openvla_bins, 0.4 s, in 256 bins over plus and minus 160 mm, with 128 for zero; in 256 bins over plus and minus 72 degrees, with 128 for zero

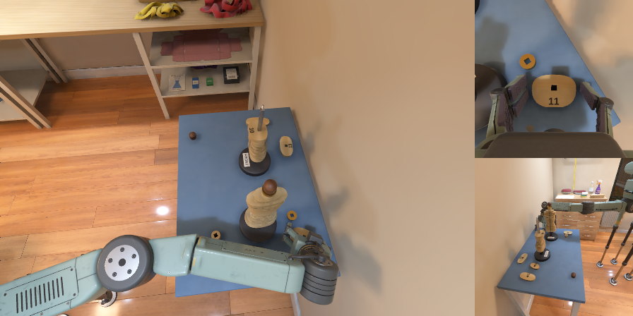R 202 237 692, 19 1 98, 93 33 -18, 93. Base. Camera 1518, 1 -51 -86

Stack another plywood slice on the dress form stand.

128 128 128 128 128 128 155 128 128 128
